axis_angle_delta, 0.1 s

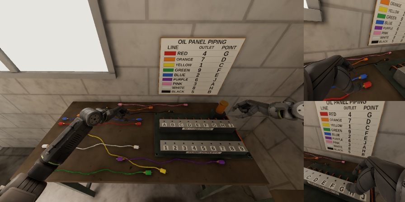R 482 -396 182, 6 60 -80, 100 -7 3, 16, tips 13 19 105, 13 59 105, 5 37 63, -8 34 56, -18 33 50. L 543 136 81, 0 -69 -72, -100 1 -1, 17, tips 13 -19 104, 13 -60 105, 5 -37 62, -8 -34 56, -18 -33 50. Base. Head 0 42. Camera 137 -1 571, 74 0 -67, 0 -100 0

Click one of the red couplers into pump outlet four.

right position: 0.0 0.0 0.0; gripper: 1.6; thumb: 0.0 0.0 0.0; index: 0.0 0.0 0.0; middle: 0.0 0.0 0.0; ring: 0.0 0.1 0.0; little: 0.0 0.1 0.0
left position: 0.1 -0.6 -2.6; rotation: -0.53 0.63 0.57 0.9; gripper: 1.6; thumb: 0.0 0.0 0.0; index: 0.0 0.0 -0.1; middle: 0.0 0.0 -0.1; ring: 0.0 0.0 -0.1; little: 0.0 0.0 0.0
base: 0.0 0.0 0.0
